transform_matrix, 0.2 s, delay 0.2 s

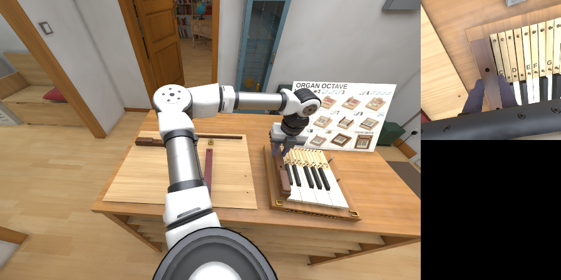R 650 -235 998, 0 0 -100, -8 -100 0, 27. Base. Camera 251 6 1458, 70 5 -71, 7 -100 0
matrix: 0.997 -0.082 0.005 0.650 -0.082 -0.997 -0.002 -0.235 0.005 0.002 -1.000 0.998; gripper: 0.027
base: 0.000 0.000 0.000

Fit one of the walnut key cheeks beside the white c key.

matrix: 0.997 -0.082 0.003 0.651 -0.082 -0.997 -0.003 -0.234 0.003 0.002 -1.000 0.986; gripper: 0.000
